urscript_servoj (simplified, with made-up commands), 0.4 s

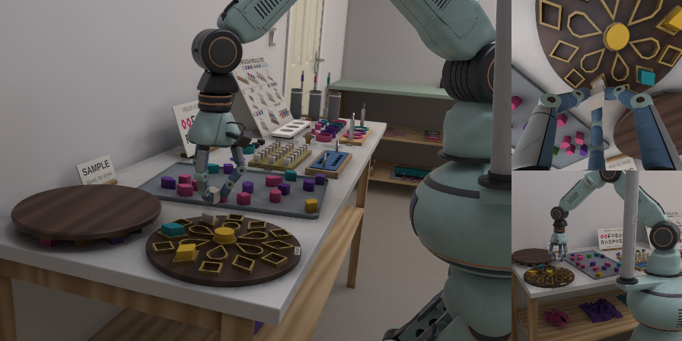R joints -42 38 93 -8 44 13, 384 366 78, 0 -1 -100, 82 57 0, 24, tips 0 -20 147, 18 10 147, -17 10 147. Torso joints 280. Base. Camera -58 1112 365, 41 -87 -27, -89 -44 5
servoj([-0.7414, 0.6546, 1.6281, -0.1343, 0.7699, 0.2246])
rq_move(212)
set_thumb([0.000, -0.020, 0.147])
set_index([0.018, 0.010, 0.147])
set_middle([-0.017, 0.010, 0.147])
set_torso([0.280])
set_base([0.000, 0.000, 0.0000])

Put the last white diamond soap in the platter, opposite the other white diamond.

servoj([-0.9198, 0.6777, 1.6202, -0.1498, 0.7775, 0.3078])
rq_move(238)
set_thumb([0.000, -0.014, 0.144])
set_index([0.013, 0.005, 0.144])
set_middle([-0.011, 0.005, 0.144])
set_base([0.000, 0.000, -0.0001])
